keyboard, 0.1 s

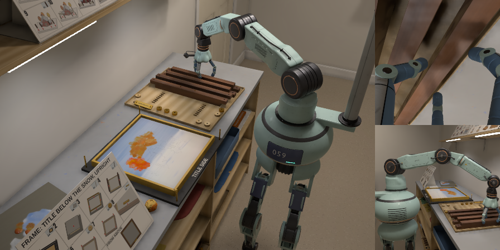R 93 1060 1942, 0 100 -1, 47 1 88, 77, tips 0 -25 147, 50 29 146, -50 29 147. Base. Camera 1110, 1 59 81, 100 -1 0

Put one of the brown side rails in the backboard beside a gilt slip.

> f1
